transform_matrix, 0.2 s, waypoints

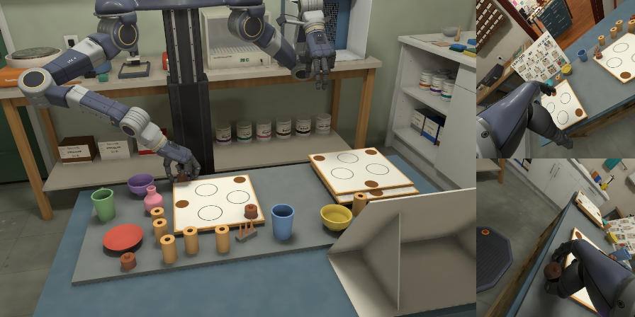R 340 -61 34, 0 0 -100, 0 100 0, 49, tips 15 15 124, 24 78 125, 6 79 125, -10 40 66, -22 39 59. L 300 380 300, 0 0 -100, -100 0 0, 96, tips 15 12 123, 23 -106 124, 6 -106 125, -10 -40 66, -21 -39 60. Base. Camera 1370 -43 649, -86 14 -48, 18 98 -3
right matrix: -1.000 0.004 0.001 0.340 0.004 1.000 -0.004 -0.061 -0.001 -0.004 -1.000 0.034; gripper: 0.049; thumb: 0.015 0.015 0.124; index: 0.024 0.078 0.125; middle: 0.006 0.079 0.125; ring: -0.010 0.040 0.066; little: -0.022 0.039 0.059
left matrix: 0.001 -1.000 -0.003 0.300 -1.000 -0.001 -0.003 0.380 0.003 0.003 -1.000 0.300; gripper: 0.096; thumb: 0.015 0.012 0.123; index: 0.023 -0.106 0.124; middle: 0.006 -0.106 0.125; ring: -0.010 -0.040 0.066; little: -0.021 -0.039 0.060
base: 0.000 0.000 0.000

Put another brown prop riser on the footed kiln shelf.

right matrix: -1.000 0.004 0.001 0.340 0.004 1.000 -0.004 -0.061 -0.001 -0.004 -1.000 0.032; gripper: 0.028; thumb: 0.015 0.027 0.124; index: 0.024 0.066 0.125; middle: 0.006 0.067 0.125; little: -0.021 0.039 0.060
left matrix: 0.001 -1.000 -0.003 0.300 -1.000 -0.001 -0.002 0.380 0.002 0.003 -1.000 0.300; little: -0.021 -0.038 0.060
